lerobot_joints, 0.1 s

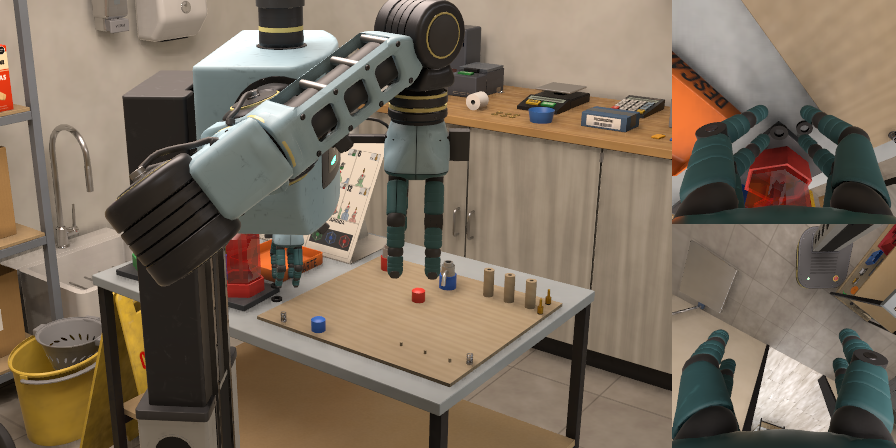R joints 108 104 -70 142 -62 115 134, 241 -339 485, 0 0 -100, 0 100 0, 112, tips 19 -66 131, 19 66 131, -19 66 131, -19 -66 131. L joints -45 19 63 70 48 -72 35, -56 620 40, -7 -2 -100, 31 -95 0, 33, tips 19 25 131, 19 -24 131, -19 -24 131, -19 25 131. Torso joints 858. Base. Camera 256 -1290 839, -10 94 -33, 99 10 -1
{"right_j1.pos": 107.6, "right_j2.pos": 103.7, "right_j3.pos": -70.1, "right_j4.pos": 142.0, "right_j5.pos": -61.6, "right_j6.pos": 115.2, "right_j7.pos": 134.0, "right_grip.pos": 100, "right_thumb_x.pos": 18.6, "right_thumb_y.pos": -65.9, "right_thumb_z.pos": 131.1, "right_index_x.pos": 18.6, "right_index_y.pos": 65.7, "right_index_z.pos": 131.2, "right_middle_x.pos": -18.6, "right_middle_y.pos": 65.7, "right_middle_z.pos": 131.2, "right_ring_x.pos": -18.6, "right_ring_y.pos": -65.7, "right_ring_z.pos": 131.2, "left_j1.pos": -45.1, "left_j2.pos": 19.1, "left_j3.pos": 63.0, "left_j4.pos": 69.8, "left_j5.pos": 47.9, "left_j6.pos": -72.4, "left_j7.pos": 35.5, "left_grip.pos": 29, "left_thumb_x.pos": 18.5, "left_thumb_y.pos": 24.6, "left_thumb_z.pos": 131.3, "left_index_x.pos": 18.6, "left_index_y.pos": -24.3, "left_index_z.pos": 130.9, "left_middle_x.pos": -18.6, "left_middle_y.pos": -24.3, "left_middle_z.pos": 131.2, "left_ring_x.pos": -18.6, "left_ring_y.pos": 24.5, "left_ring_z.pos": 131.0, "t1.pos": 857.7, "forward.pos": 0.0, "left.pos": 0.0, "turn_left.pos": 0.0}

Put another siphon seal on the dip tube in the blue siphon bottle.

{"right_j1.pos": 107.6, "right_j2.pos": 103.7, "right_j3.pos": -70.1, "right_j4.pos": 142.0, "right_j5.pos": -61.6, "right_j6.pos": 115.2, "right_j7.pos": 134.0, "right_grip.pos": 100, "right_thumb_x.pos": 18.6, "right_thumb_y.pos": -65.8, "right_thumb_z.pos": 131.2, "right_index_x.pos": 18.6, "right_index_y.pos": 65.7, "right_index_z.pos": 131.2, "right_middle_x.pos": -18.6, "right_middle_y.pos": 65.7, "right_middle_z.pos": 131.2, "right_ring_x.pos": -18.6, "right_ring_y.pos": -65.7, "right_ring_z.pos": 131.2, "left_j1.pos": -45.0, "left_j2.pos": 20.0, "left_j3.pos": 63.1, "left_j4.pos": 68.1, "left_j5.pos": 48.4, "left_j6.pos": -72.0, "left_j7.pos": 33.5, "left_grip.pos": 29, "left_thumb_x.pos": 18.5, "left_thumb_y.pos": 24.1, "left_thumb_z.pos": 131.4, "left_index_x.pos": 18.6, "left_index_y.pos": -24.5, "left_index_z.pos": 131.4, "left_middle_x.pos": -18.6, "left_middle_y.pos": -24.3, "left_middle_z.pos": 131.4, "left_ring_x.pos": -18.6, "left_ring_y.pos": 24.2, "left_ring_z.pos": 131.5, "t1.pos": 857.7, "forward.pos": 0.0, "left.pos": 0.0, "turn_left.pos": 0.0}
